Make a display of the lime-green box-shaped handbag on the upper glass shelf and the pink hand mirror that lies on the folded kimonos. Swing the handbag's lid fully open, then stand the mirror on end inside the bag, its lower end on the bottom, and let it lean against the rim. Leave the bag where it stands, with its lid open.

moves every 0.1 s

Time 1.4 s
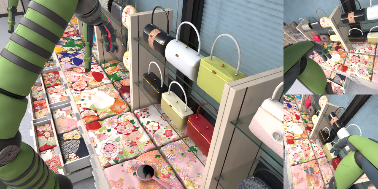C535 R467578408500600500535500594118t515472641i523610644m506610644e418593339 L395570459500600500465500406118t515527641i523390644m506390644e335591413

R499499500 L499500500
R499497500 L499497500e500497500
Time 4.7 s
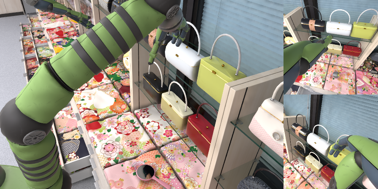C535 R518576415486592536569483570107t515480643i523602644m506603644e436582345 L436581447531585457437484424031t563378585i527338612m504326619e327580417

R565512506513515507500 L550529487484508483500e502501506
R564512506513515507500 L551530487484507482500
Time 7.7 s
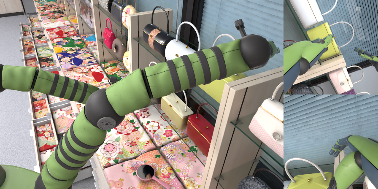C535 R583587424494564576597484521108t515479643i523602644m506603644e474593366 L520625421576483437435493424031t563378585i527338612m504326619e375601418

hold
hold
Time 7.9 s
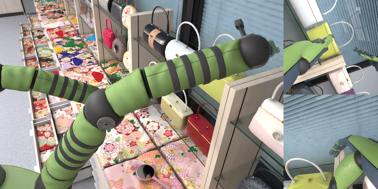C535 R583587424494564576597484521108t515479643i523602644m506603644e474593366 L520624421576483437435493424031t563378585i527338612m504326619e374601418

hold
R501506506 L509501498
R505515513 L521504497
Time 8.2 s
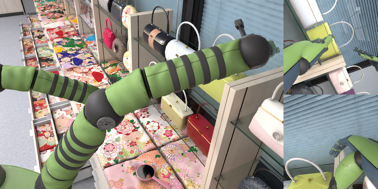C535 R583588424494564576597484521108t515479643i523602644m506603644e474593366 L521624421576483437435493424031t563378585i527338612m504326619e375601418

R510525521 L536508495
R512530525 L544511495
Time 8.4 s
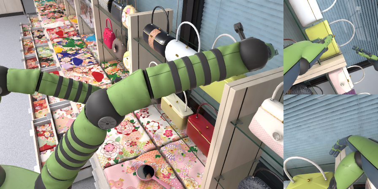C535 R585592428494564576597484521108t515479643i523602644m506603644e475593367 L527626420576483437435493424031t563378585i527338612m504326619e380605418

R509532527500500499500 L547511494
R505531527 L546510496
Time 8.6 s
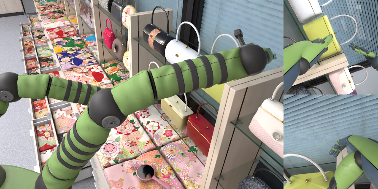C535 R587598433494564576597484521108t515479643i523602644m506603644e476594368 L536628419576484437435493424031t563378585i527338612m504326619e387612419

R500530525 L543507497
R497529523 L538505500
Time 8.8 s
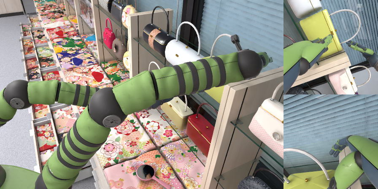C535 R588604438495564576596484521108t515479643i523602644m506603644e475594369 L544630419575484437435493424031t563378585i527338612m504326619e393621420

R493527522 L530503503
R491525521 L520501504
